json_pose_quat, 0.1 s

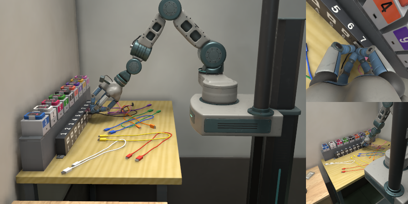R 594 -110 60, 69 13 -72, 12 -99 -6, 11, tips 0 -20 157, 7 0 156, 0 10 158, -8 0 156. Base. Camera 267 1257 479, 5 -96 -27, -100 -5 0
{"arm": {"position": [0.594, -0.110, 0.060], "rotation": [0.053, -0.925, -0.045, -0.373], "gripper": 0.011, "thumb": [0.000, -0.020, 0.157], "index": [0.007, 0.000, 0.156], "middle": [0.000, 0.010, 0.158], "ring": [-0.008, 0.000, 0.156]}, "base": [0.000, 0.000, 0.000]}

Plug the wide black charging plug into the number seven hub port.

{"arm": {"position": [0.593, -0.111, 0.060], "rotation": [0.050, -0.925, -0.050, -0.373], "gripper": 0.000, "thumb": [0.000, -0.012, 0.153], "index": [0.003, 0.000, 0.150], "middle": [0.000, 0.004, 0.151], "ring": [-0.004, 0.000, 0.150]}}
